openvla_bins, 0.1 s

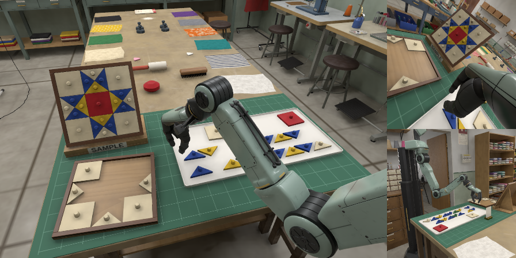R -52 51 743, 0 78 63, -68 -46 57, 12, tips 19 34 148, 20 78 150, 8 53 89, -13 49 80. Base. Camera 583, 0 -78 -63

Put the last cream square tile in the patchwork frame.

140 119 138 128 130 130 27 128 128 128 128 128 128 128 128 128 128 128 128 128 128 128
